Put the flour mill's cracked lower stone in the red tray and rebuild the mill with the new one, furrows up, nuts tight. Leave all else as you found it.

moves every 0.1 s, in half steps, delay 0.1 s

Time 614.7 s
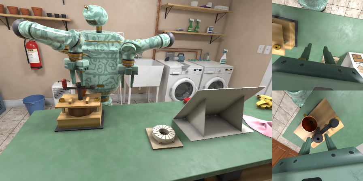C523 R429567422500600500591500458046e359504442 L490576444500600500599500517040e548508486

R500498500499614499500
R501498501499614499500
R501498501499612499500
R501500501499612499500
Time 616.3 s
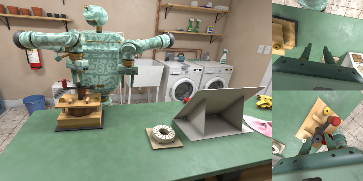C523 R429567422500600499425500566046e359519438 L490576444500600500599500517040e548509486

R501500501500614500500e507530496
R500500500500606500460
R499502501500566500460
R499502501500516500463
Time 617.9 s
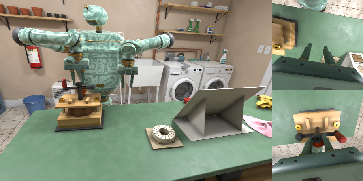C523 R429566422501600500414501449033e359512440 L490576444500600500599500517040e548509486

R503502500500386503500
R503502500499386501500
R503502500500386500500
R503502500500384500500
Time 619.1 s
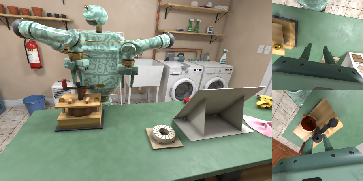C523 R429566422501600499597499477033e360504442 L490576444500600500599500517040e548509486

hold
hold
R500502506501500501513
R500500506501508501500
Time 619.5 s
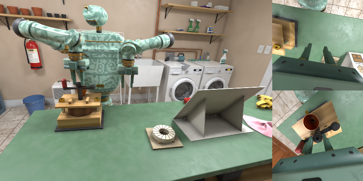C523 R429566422501600499599499489033e360503442 L490576444500600500599500517040e548509486

R501500504501546501500
R500498500500588500500
R499500501500610500500e500516494
R499500501500612500500
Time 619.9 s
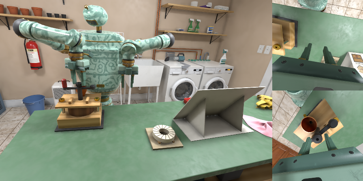C523 R429566422500600500590500457046e360504442 L490576444500600500599500517040e548509486

R500498500497614500500
R500498500497614500500
R500500503499614499500
R499500501499614499500
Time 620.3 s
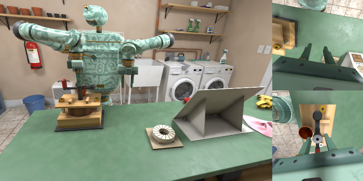C523 R429566422500600500530500405046e360507441 L490576444500600500599500517040e548509486

R500500500499612499500
R500500500500612500500
R500500500500612500500
R500498503499614499500
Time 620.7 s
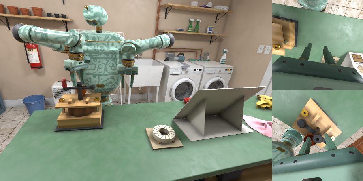C523 R429567422500600500450500414046e359510440 L490576444500600500599500517040e548509486

R499500501499614499500
R499500501500612500500
R500500500499612501500e499524496
R501498501499614501500
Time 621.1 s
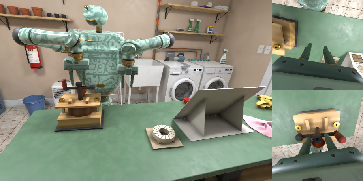C523 R429567422500600500402500479046e359513440 L490576444500600500599500517040e548509486

R500500503499612499500
R500500503499614499500
R499500501500614500500
R500500500500612500500
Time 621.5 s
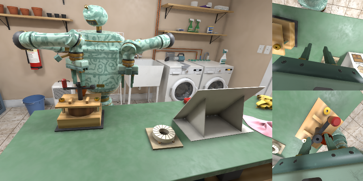C523 R429567422500600500419500558046e359518439 L490576444500600500599500517040e548508486

R501500501499612499500
R501500501499606499460
R500500500500568500460
R500502500500518500463
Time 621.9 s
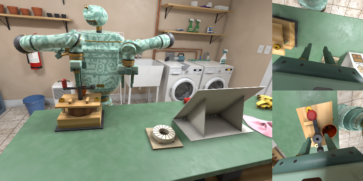C523 R429567422500600500493500600032e359523438 L490576444500600500599500517040e548508486

R499502501500458500500
R499502501501410501500
R499502501501388501500
R499502501501386501500
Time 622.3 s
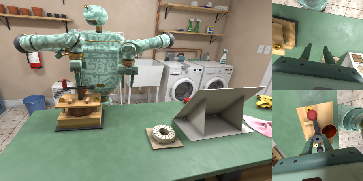C523 R429567422500600500457500590032e359520438 L490576444500600500599500517040e548508486

R499502501501386501500
R500502500500386503500
R499502499500386503500
R499502499501384501500
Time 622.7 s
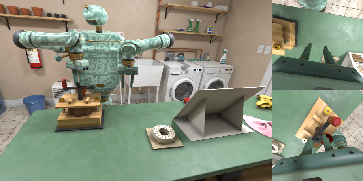C523 R429567422500600499404500529032e359515439 L490576444500600500599500517040e548508486

R499502499501384501500
R500502500501386501500
R500502500500388503500
R500502500500386503500
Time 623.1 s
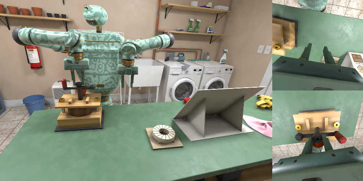C523 R429567422501600500409501458032e359512440 L490576444500600500599500517040e548508486

R500502500500386503500
R500502500499384501500
R500502500500384500500
R500502500501384501500
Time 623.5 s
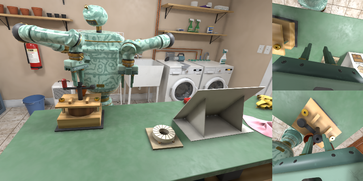C523 R429566422500600500481500402032e359508441 L490576444500600500599500517040e548508486

R501502501500386503500
R501502501500386500500
R501502501500386500500
R501502501501386501500
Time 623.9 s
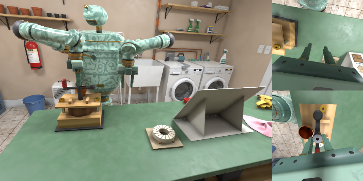C523 R429566422500600499559499419032e360505442 L490576444500600500599500517040e548508486

R500502503501386501500
R500502503501394501500
R500502503501430501500
hold
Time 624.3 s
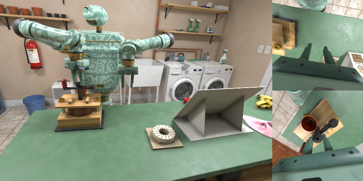C523 R429566422500600499599500483032e360503442 L490576444500600500599500517040e548508486

hold
hold
R500500503501500501514
R500500503501508501500
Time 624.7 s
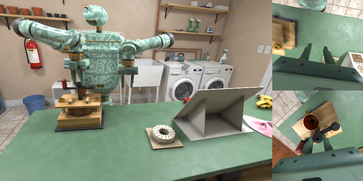C523 R429566422500600499599500488033e360503442 L490576444500600500599500517040e548508486

R499498501500546500500
R499498501500588500500e496514496
R499498501500608500500
R500500500499612499500
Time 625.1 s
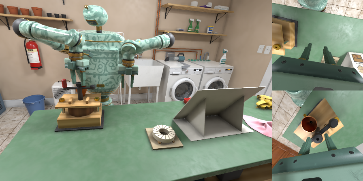C523 R429566422500600500591500457046e360504442 L490576444500600500599500517040e548508486

R500500500499614499500
R499500501499614499500
R499500501500612500500
R499500501500612500500
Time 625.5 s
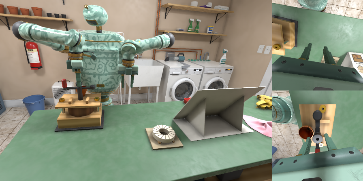C523 R429566422500600500520500402046e359508441 L490576444500600500599500517040e548508486

R501500501499614499500
R501500501497614500500
R500498500499614501500
R500498500500614500500
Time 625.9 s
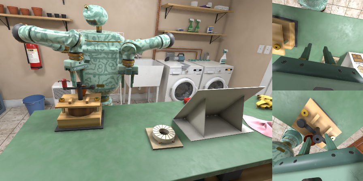C523 R429567422500600500450500414046e359510440 L490576444500600500599500517040e548508486

R500500500499614499500
R499500501499612499500
R500500503499612499500
R500500503500612500500
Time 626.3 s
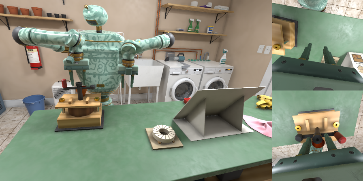C523 R429567422500600500401500489046e358514439 L490576444500600500599500517040e548508486

R500500500500614500500
R500500500499614501500
R500498503497612500500e501526496
R500500503499612499500
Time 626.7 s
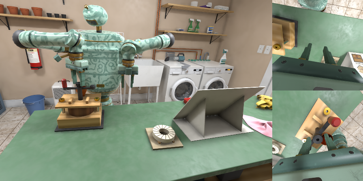C523 R429567422500600500425500566046e359518439 L490576444500600500599500517040e548508486

R500500500499612499500
R500500500500606500460
R500500500500566500460
R499502501500518500466
